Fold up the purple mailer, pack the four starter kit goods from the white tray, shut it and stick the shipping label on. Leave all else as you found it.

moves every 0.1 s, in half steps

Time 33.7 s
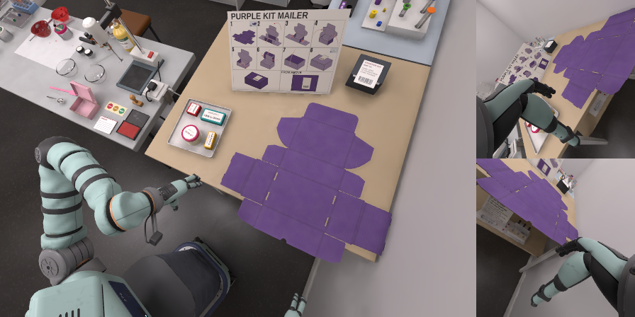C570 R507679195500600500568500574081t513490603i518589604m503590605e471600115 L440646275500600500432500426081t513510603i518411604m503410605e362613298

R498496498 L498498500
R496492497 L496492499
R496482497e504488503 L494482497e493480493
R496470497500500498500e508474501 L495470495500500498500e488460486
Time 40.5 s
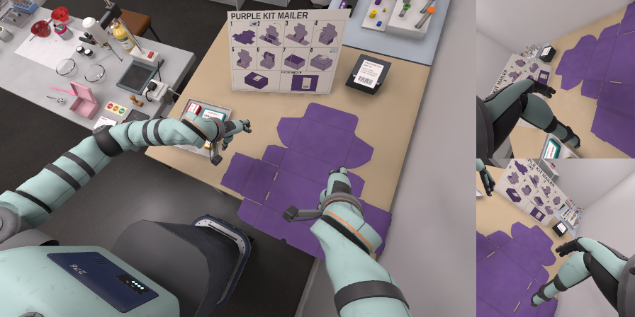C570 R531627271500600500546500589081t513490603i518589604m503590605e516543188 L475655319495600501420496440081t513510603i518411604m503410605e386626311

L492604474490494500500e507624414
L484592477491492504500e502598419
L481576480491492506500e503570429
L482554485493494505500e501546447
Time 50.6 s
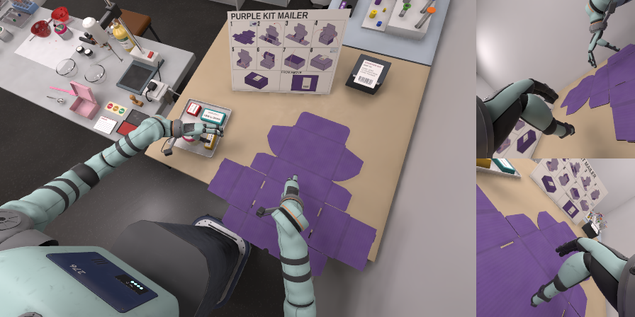C570 R512682281500600500531500595081t513489603i518589604m504589605e511656186 L452672331560580498420560491056t513495605i517427605m504426605e346654294

R435512521502494500500 L498504502515500474500
R446512517502494500500 L500504502514498478500
R468506508 L500502500508498487500
R489500502
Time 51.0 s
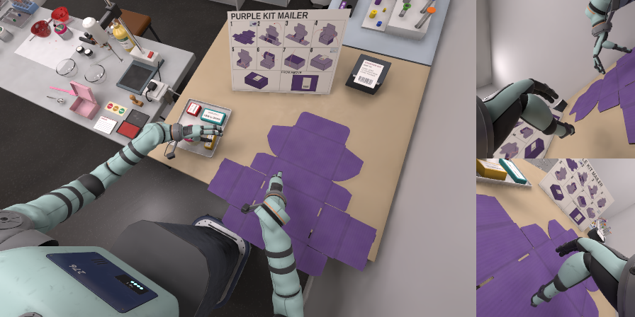C570 R503684284500600501528499596081t513489603i518589604m504589605e506660190 L452672331570571504429570495056t513495605i517427605m504426605e348660286

hold
R500498498
hold
L498496498
hold
R501498496
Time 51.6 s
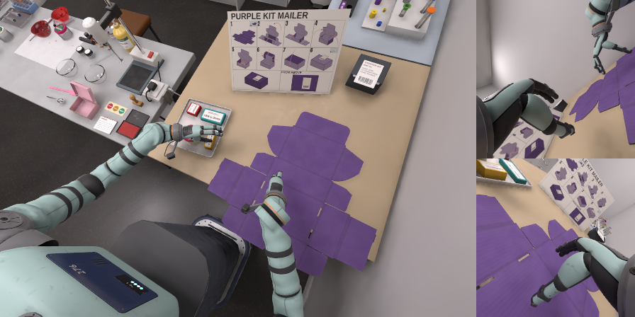C570 R503684284500600501528499596081t513489603i518589604m504589605e506660190 L452672331570571504429570495056t513495605i517427605m504426605e348660286

hold
hold
hold
B500500495
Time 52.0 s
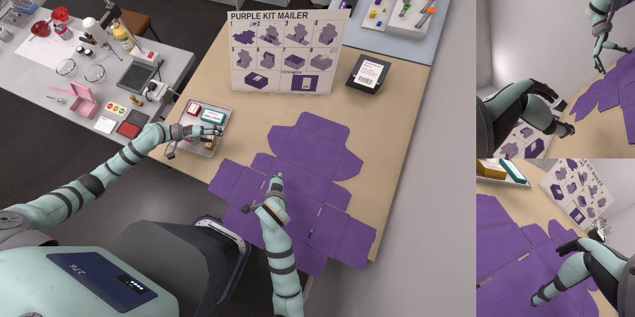C570 R503684283500600501528499596081t513489603i518589604m504589605e506660190 L452672331570571504429570495056t513495605i517427605m504426605e348660286

B501500481
B501500463
B501500451
R500498498 B502501447
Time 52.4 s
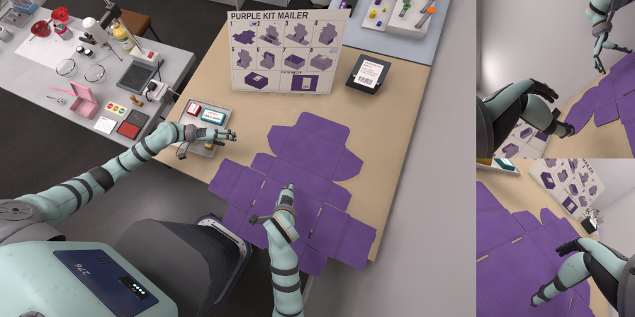C570 R511684272500600501540499592081t513489603i518589604m504589605e503660180 L467672325570571496429570504056t513495605i517427605m504426605e356660292

B502501451
B501500463
B500500482
hold
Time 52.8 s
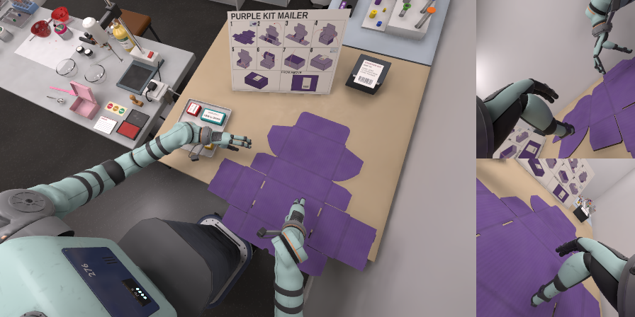C570 R517684262500600501548499588081t513489603i518589604m504589605e500660170 L477672320569571489429570510056t513495605i517427605m504426605e366660297

hold
hold
hold
hold
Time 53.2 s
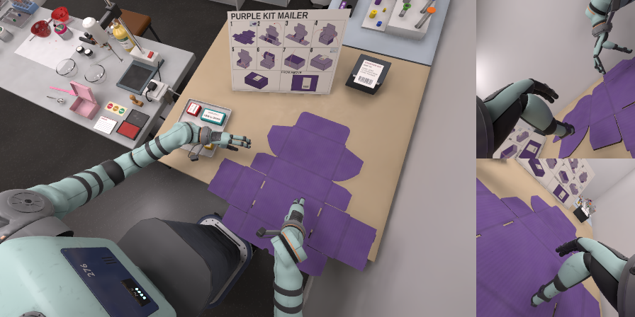C570 R517684263500600501548499588081t513489603i518589604m504589605e500660170 L477672320569571490429570510056t513495605i517427605m504426605e365660297

hold
R479536514 L507534497
R462570528502498498500 L513568494500500498500
R470558521 L509554494
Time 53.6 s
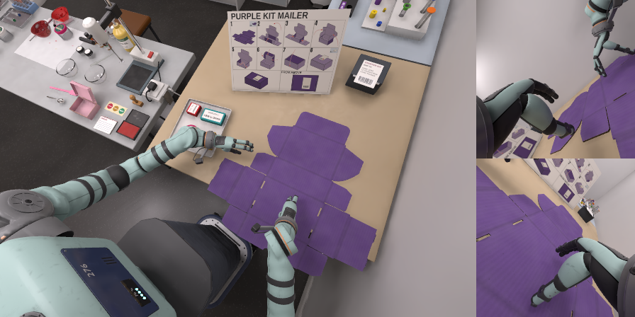C570 R512694266501600502547498588081t513489603i518589604m504589605e496663172 L479682319570571489430571510056t513495605i517427605m504426605e369662293

R484534509 L503526494
R489524504 L501514496
R489520502 L501510496
R492510499 L501506494
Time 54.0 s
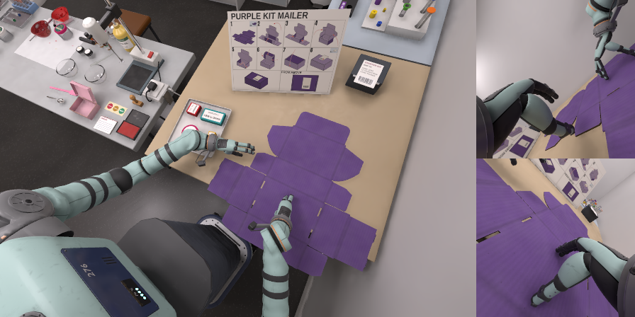C570 R510700268501600502547498588081t513489603i518589604m504589605e493664173 L479685319570571490430571510056t513495605i517427605m504426605e371664291

R495502493 L499506494
R494500491 L499504494
R494500491m500499501 L499502496
Rm500498501 L499500496
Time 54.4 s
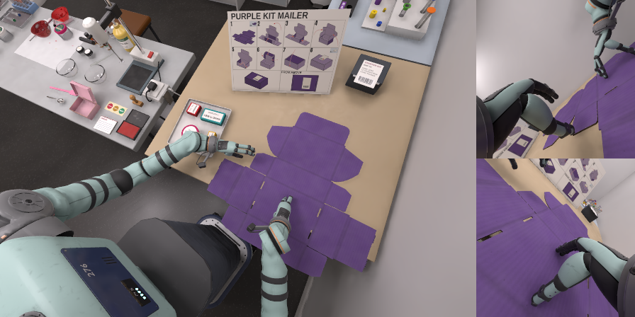C570 R509700266501600502547498588081t512490604i518589604m504592605e492664171 L480687318570571490430571510056t513495605i517427605m504426605e371664290

R499500496
R499500496
Rt501498500m500496501
hold
Rm500495501
hold
Rm500495501 L500498498
Rm500494501
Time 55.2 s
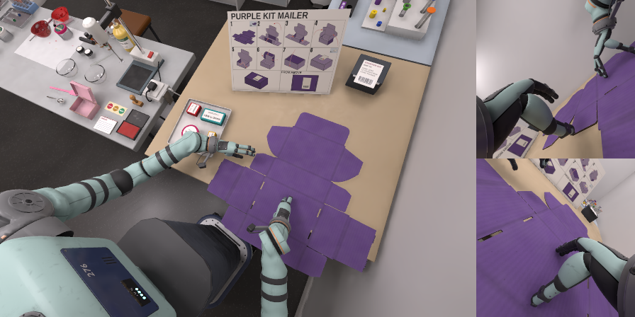C570 R509700266501600502547497588081t513489603i518589604m504591605e492664171 L480687317570571490430571510056t513495605i517427605m504426605e372664290

hold
hold
R497500493 L500498500
R496500491500502500500 L502500500
R496500491509502494500 L508506499500498500500
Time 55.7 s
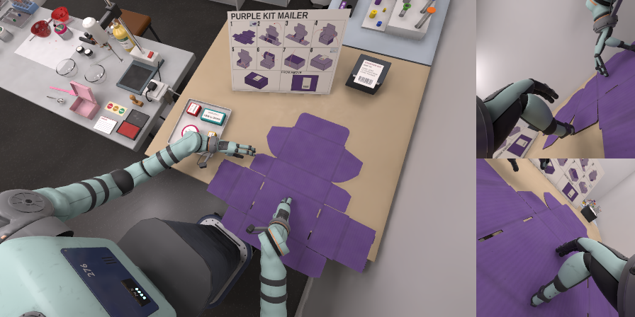C570 R508700266502600504547496588081t513489603i518589604m504588606e492664170 L480688318570571490430571510056t513495605i517427605m504426605e372664290

R496498491521500487500 L513514498
R496496489527500485500m499498500 L514514499
R496498489529500485500m500502500 L514514499
R496498491527500487500m500503499 L519512497
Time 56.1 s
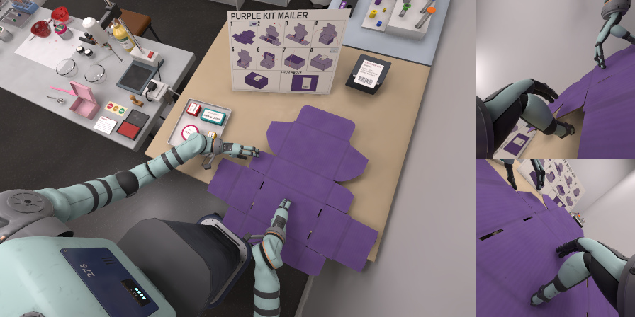C570 R508699265513596523546474585081t513490603i518589604m503587606e487665162 L484691318570571490430571510056t513495605i517427605m504426605e377664288

R495498493525500488500m500504499 L523510498
R497500495516500491500 L529506495
R498500498505500497500t500499499 L536502494
R500502500498500502500 L535498496
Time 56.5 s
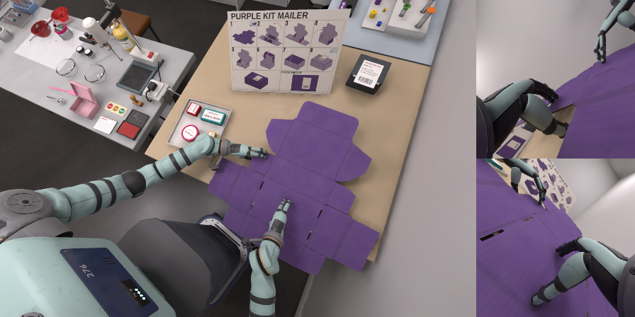C570 R508698264516594531544465583081t512489603i518589604m503590605e483666158 L491693317570571490430571510056t513495605i517427605m504426605e384663288

R502502500491500504500 L533494498501500504500
R504502503484500509500t502499500 L527490497503500509500
R503502507477500512500t502500500 L521486498502500511500
R501504504473500513500 L517480495500500510500
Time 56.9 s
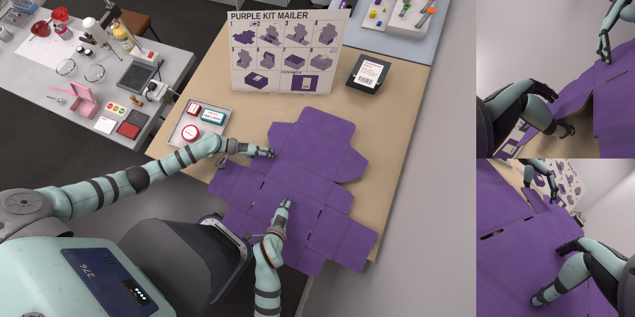C570 R508699265509598517546481586081t513488603i518589604m503590605e487665162 L497691316565575491426566511057t513496605i517427605m504426605e389660291

R501508504473500513500t500503501 L518476491502500511500t500499500
R501512504475500514500t500503501m501499501 L518474489502500511500
R502514502477500514500t500505501e521496538 L516476491502502511500t500498500
R502512500484500507500t501505501e516496523 L511484496
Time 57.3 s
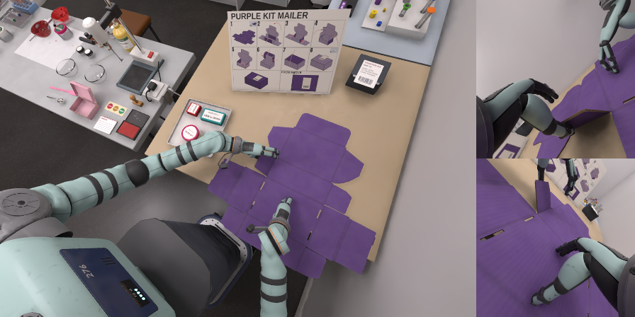C570 R508700265500600500547500588081t513492603i518589604m503591604e492664171 L500687314559580492421560512057t513496605i517427605m504426605e390657296

Rm501498502 L504492499500500502500
Rt500498500
Rt499497500m501498503
R498514498495500505500t499497500m501498503
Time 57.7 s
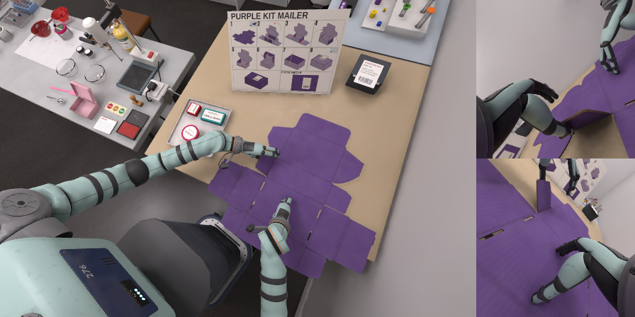C570 R508700265501600500547499588081t513490603i518589604m503590604e493664172 L500686314559580491421560512057t512496605i517427605m504426605e390657296

R498514498t499498499m501498503
L502500502t500498500
Rt500499500 Lt500498499
Rm502497502
hold
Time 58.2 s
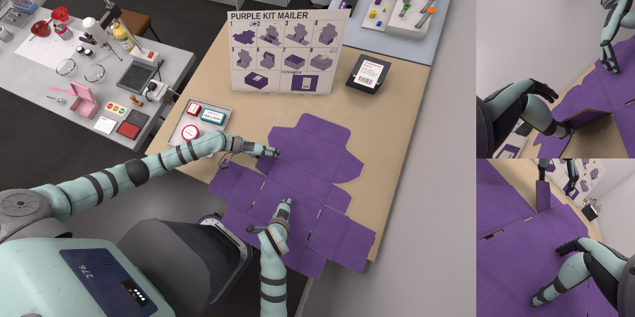C570 R508699265501600501548499588081t513489603i518589604m503590605e492664171 L501687314559580491421560512056t513495604i517427605m504426605e391657296

L502498500t500498500
hold
L513494494501502508500
Rm502496502 L535488486504506523500
L550488483504506531500t501497501
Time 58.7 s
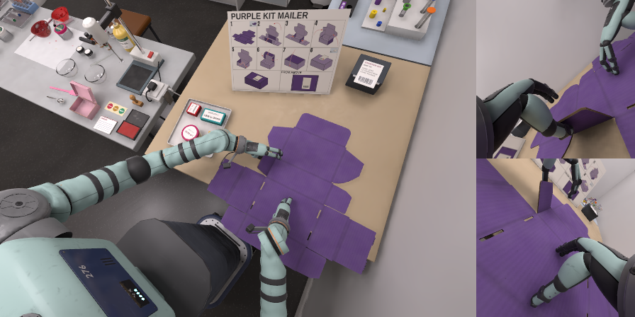C570 R508699265501600501548499588081t513489603i518589604m503591605e492664171 L504686313552585491416553514056t512495604i517427605m504426605e394653299

L553492479505504529500
L551498479506502525500
L549504476504500521500
L545510478503500515500
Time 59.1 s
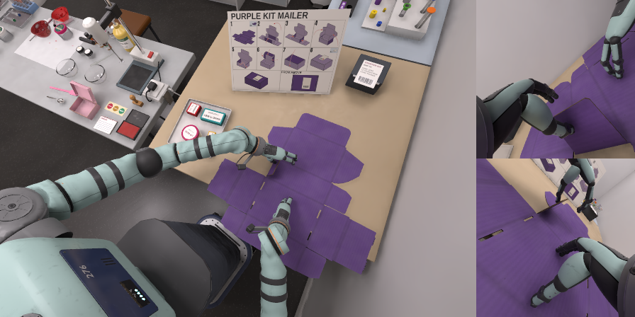C570 R509699265501600501548499588081t513489603i518589604m504590605e492664171 L515686308534594493408535518056t513495605i517427605m504426605e409643300

L538518480
L533524484500500502500
L529528485500500502500
L521522487t500499500
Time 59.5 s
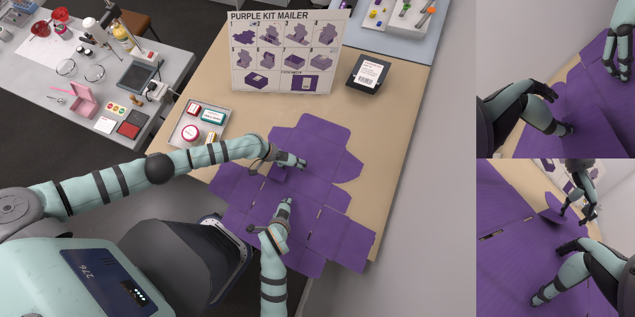C570 R509699265501600501548499588081t513489603i518589604m504590605e492664171 L522692304531595494407531518055t513494605i517427605m504426605e422636292

L509512494
hold
hold
hold
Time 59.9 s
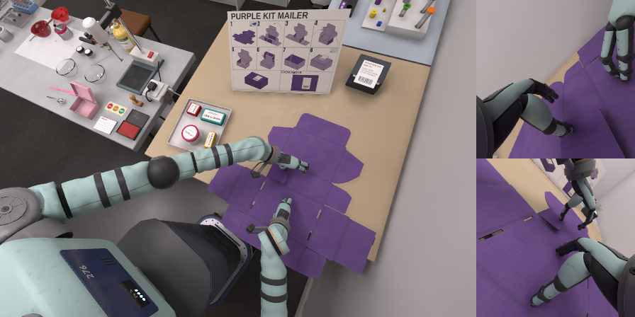C570 R509699265501600501548499588081t513489603i518589604m504590605e492664171 L523693303530595494407531518055t513494605i517427605m504426605e425634289

Rm501496502 Lt500501500
hold
L499498504
Rm501495503
Lt500501500
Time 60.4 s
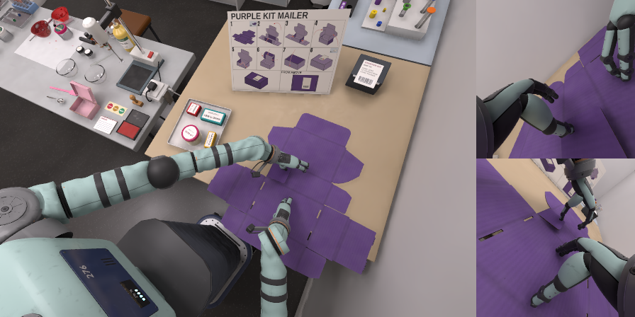C570 R509699265501600501548498588081t513489603i518589604m504590605e492664171 L523693303531595494407531518055t513494605i517427605m504426605e425633289

hold
Lt500502500
L498498502t500499500i500502500m500503500
L495490505t500496500i500504500m500505500
Rm501495502 L489484506t500496500i500505500m500505500e470516529
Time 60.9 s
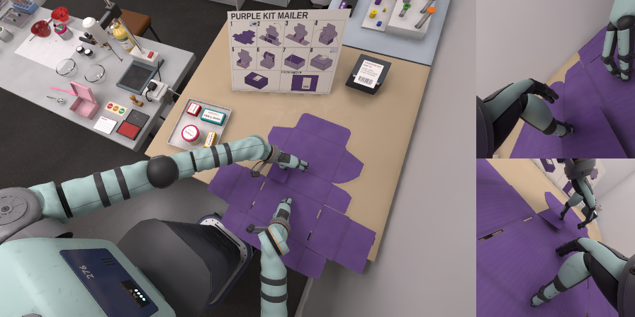C570 R509699265501600501548498588081t513489603i518589604m504590606e492664171 L523692304530595494407531518052t513494605i517429605m504428605e424635290

L484484507t500496500i500504500m500505500
L484484507t500496500i500505500m500505500
L484484507500502500500t500496500i500505500m500505500
Rm501496501 L484484507502502502500t500496500i500505500m500505500
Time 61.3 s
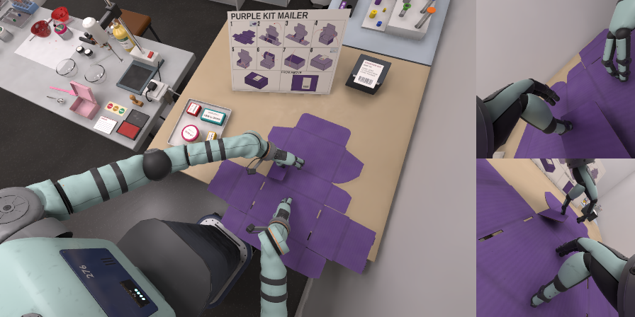C570 R509699266501600501548498588081t513489603i518589604m503590606e492664171 L520689305530595494407531519042t513489605i517434605m504434605e417638297

L484488507501502506500t500496500i500505500m500505500
L484496507503502509500t500496500i500505500m500505500
L484498509502504511500t500496500i500505500m500505500
L482498509502504511500t500495500i500506500m500505500
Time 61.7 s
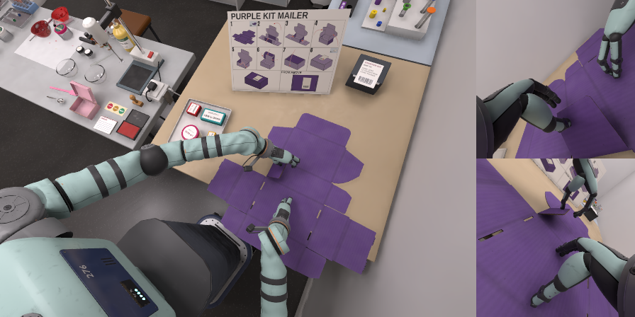C570 R509700266501600501548499588081t513489603i518589604m503590605e492664171 L516688307524597495405525521031t513484605i517440605m504440605e415637300

L482498507502504511500t500495500i500506500m500506500
L482498507502504511500t500495500i500506500m500506500
Rm501495503 L484498507502504511500t500495500i500506500m500506500
L484498509502504511500t500495500i500506500m500506500
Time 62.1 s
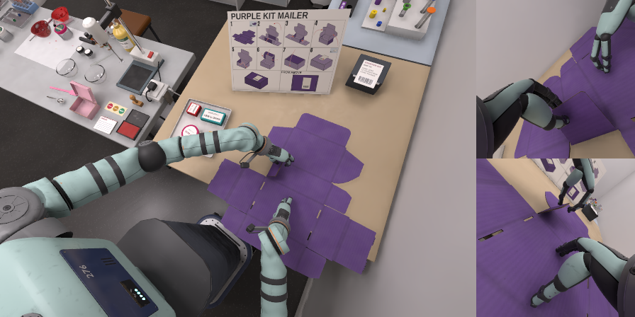C570 R509700266501600501548499588081t513489603i518589604m503590605e492664171 L512688308517598497404518524020t513479605i517447606m504447606e414636302

L482498509502504511500t500495500i500506500m500506500
L482498509502504513500t500494500i500506500m500506500
L482498509502504513500t500494500i500506500m500506500
L484498507504504511500t500494500i500506500m500506500
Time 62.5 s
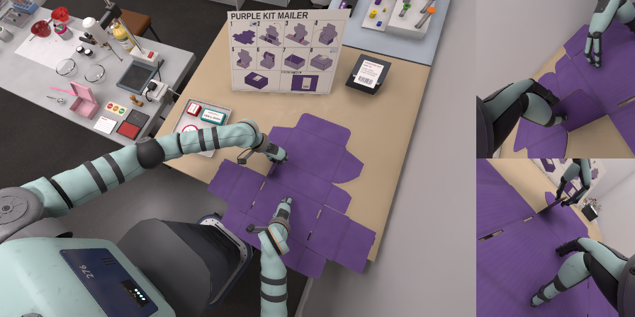C570 R509699266501600501548499588081t513489603i518589604m503590605e492664171 L508688311507600498404508527006t513473605i517454606m504454606e413634304

L484498507504504511500t500494499
L484498507502502511500i500504498m500502498
L489498506501502506500t501491497i500505498m500503497
Lt502486495i500506497m500505497
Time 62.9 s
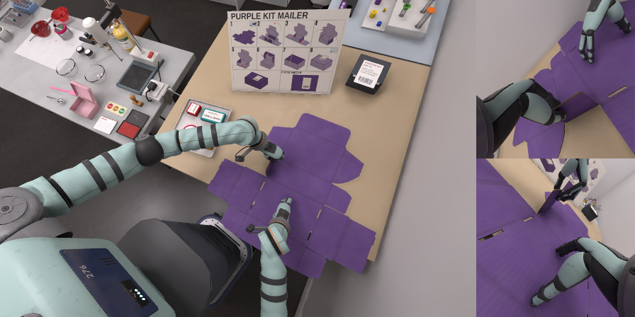C570 R509699266501600501548499588081t513489603i518589604m503590605e492664171 L504688312501600500404501529000t513471605i517460605m504456605e413633306

L498498500500500502500t502485494
Lt502484494i499507497m500506497
hold
Rm502496502
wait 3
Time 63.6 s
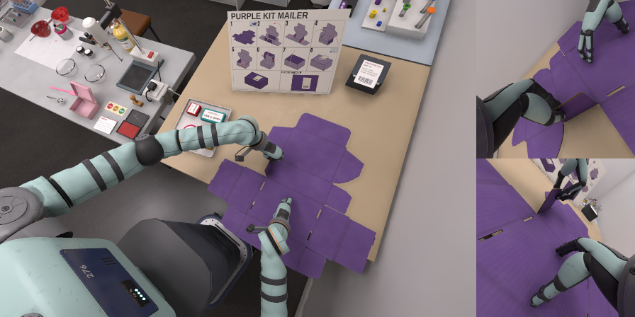C570 R509699266501600501548499588081t513489603i518589604m504590605e492664171 L504688312500600500404500530000t512470605i517461604m503457605e413633306

L491484482
L480470464t503485495i500505498m501505498
L473472457t503486495
L472480452
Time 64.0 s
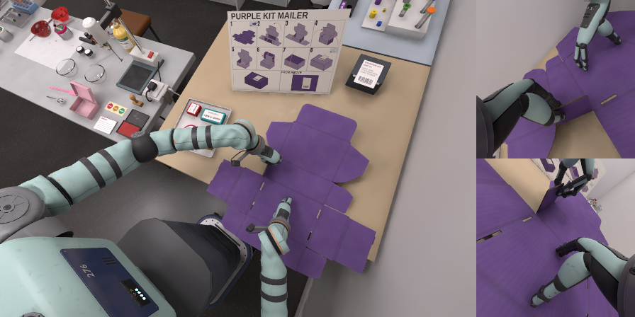C570 R509699266501600501548499588081t513489603i518589604m504588605e492664171 L501684306500600501404500529000t511470604i518461604m503457605e407634309

L473488446t505486495
L478496443t506486496
Rm500499502 L484510442498496502500
L492520444498494502500
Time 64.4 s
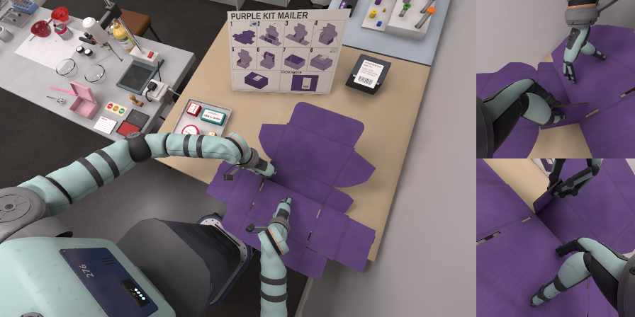C570 R508699266501600501548499588081t513489603i518589604m504588605e492664171 L496683294500600501404500528000t510470604i518461604m504458605e402638310

Rm500500502 L498530453500494500500
L502536466500494500500t507486495m500502499
L502542480
L501544494
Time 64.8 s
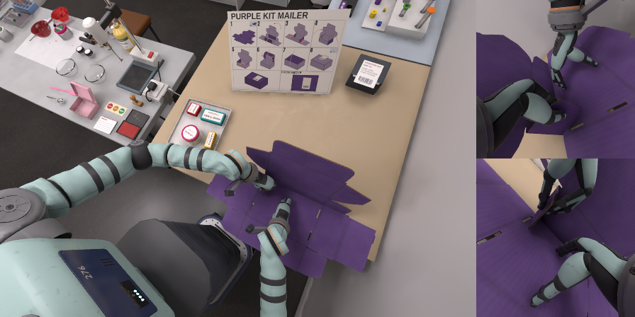C570 R508699265501600501547499588081t513489603i518589604m504589606e492664171 L496689286501600501403500524000t515470605i518459605m504459604e402642306

L502544502t501487496i498508497
Rm500499501 L501544504
L501544504
R502516500 L501540504t497488496i500507497m500500501
